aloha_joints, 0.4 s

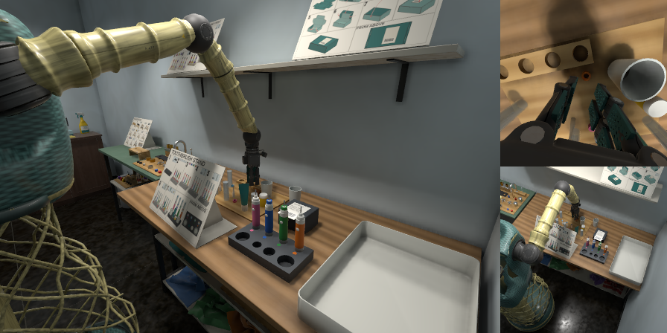R joints 110 2 1 79 -3 -31 35, 854 -234 884, 1 0 -100, -56 -83 0, 31. Torso joints 812. Base. Camera 7 -945 1335, 72 62 -32, 65 -76 -2
[1.926, 0.028, 0.012, 1.377, -0.047, -0.542, 0.613, 0.28, 0.812, 0.000, 0.000, 0.000]

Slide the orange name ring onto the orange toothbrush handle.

[1.903, 0.029, 0.013, 1.362, -0.046, -0.531, 0.610, 0.28, 0.812, 0.000, 0.000, 0.000]
